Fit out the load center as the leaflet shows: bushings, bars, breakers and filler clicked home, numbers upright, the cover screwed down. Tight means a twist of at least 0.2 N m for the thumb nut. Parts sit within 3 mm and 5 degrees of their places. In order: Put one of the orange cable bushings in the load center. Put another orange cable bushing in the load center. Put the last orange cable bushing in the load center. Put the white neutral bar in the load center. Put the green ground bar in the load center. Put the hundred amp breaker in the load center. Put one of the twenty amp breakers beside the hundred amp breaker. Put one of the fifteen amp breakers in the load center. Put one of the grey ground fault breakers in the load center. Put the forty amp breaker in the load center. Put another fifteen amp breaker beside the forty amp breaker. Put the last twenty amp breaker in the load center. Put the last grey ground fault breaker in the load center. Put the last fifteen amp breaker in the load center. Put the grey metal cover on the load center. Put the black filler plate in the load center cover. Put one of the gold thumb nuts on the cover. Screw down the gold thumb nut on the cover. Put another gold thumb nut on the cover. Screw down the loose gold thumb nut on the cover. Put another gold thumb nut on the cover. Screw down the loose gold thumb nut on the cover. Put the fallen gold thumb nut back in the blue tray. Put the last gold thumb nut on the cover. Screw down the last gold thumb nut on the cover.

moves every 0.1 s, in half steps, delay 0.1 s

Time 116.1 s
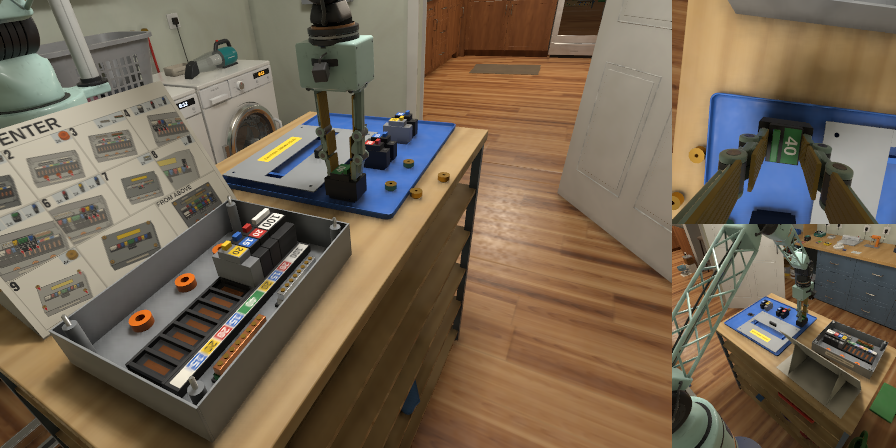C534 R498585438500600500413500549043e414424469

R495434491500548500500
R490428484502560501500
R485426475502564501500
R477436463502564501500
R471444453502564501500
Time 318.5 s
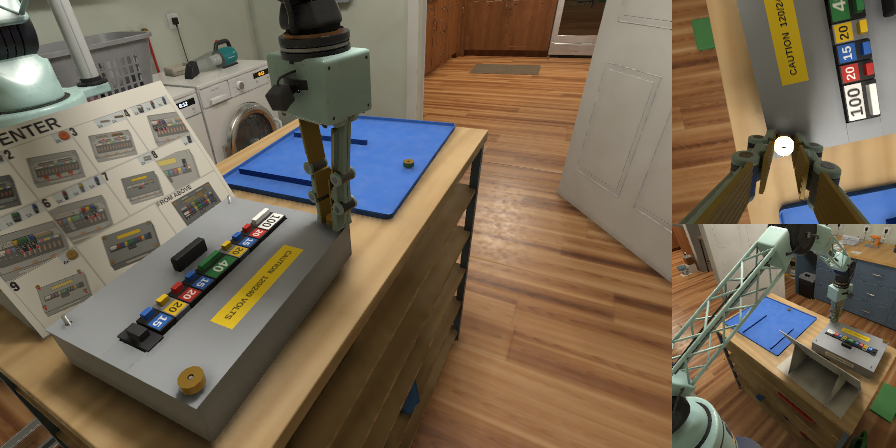C534 R493581384500600500438500578024e407436439

R502500501500552500500
R502500501502536501500
R502500501502530501500
R502500501500528500500
R502500501500528500500
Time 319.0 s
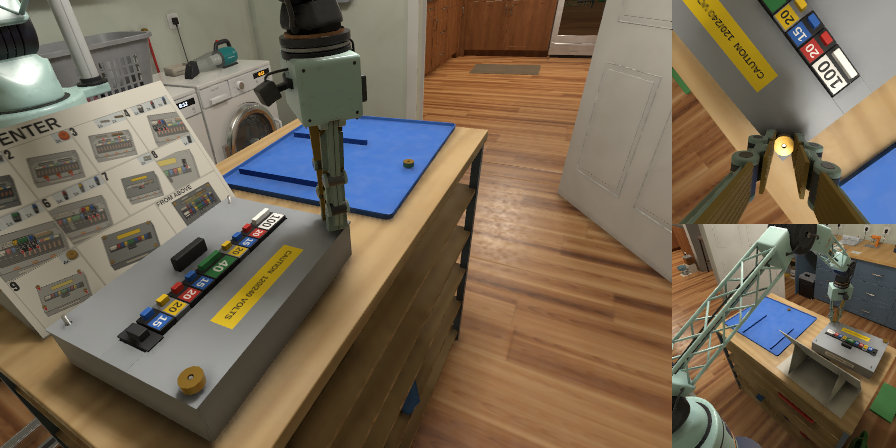C534 R493581384500600500474500597024e408436439

R502500501500530500500
R502500501500532500500
R502500501500546500500
R502500501500566500500
R502500501500582500500
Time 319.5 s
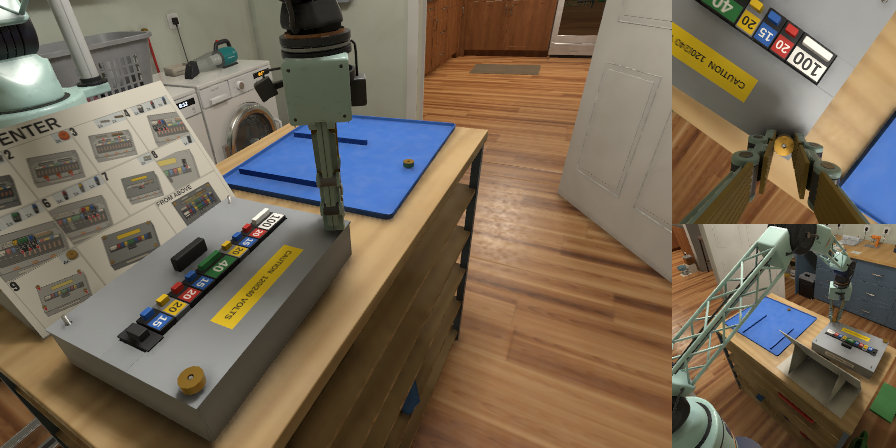C534 R493581384500600500508500600024e408436439

R502500501500586500500
R502500501500584500500
R502500501500570500500
R502500501500550500500
R502500501500534500500
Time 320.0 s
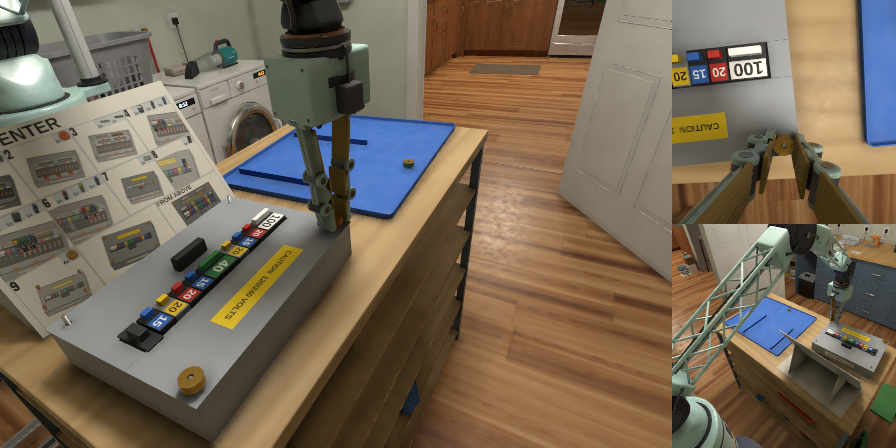C534 R493581384500600500569500572024e408436439

R502500501500528500500
R502500501500528500500
R502500501500530500500
R502500501500530500500
R502500501500530500500
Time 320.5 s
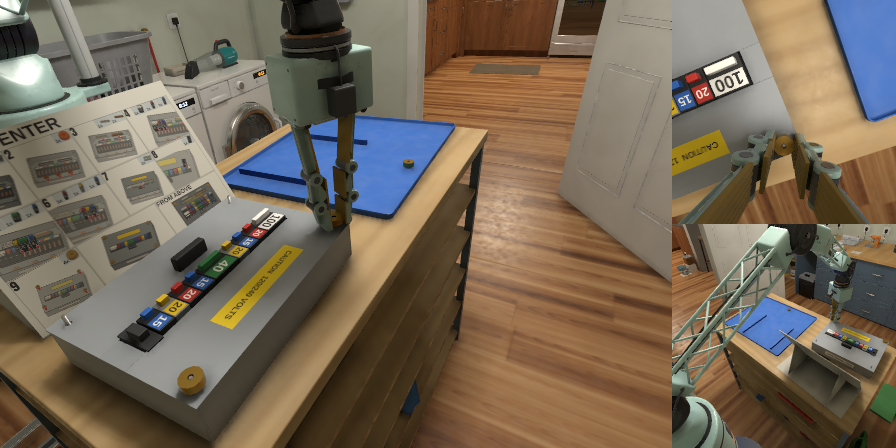C534 R493581384500600500586500552024e408436439

R502500501500548500500
R502500501500570500500
R502500501500582500500
R502500501500584500500
R502500501500584500500
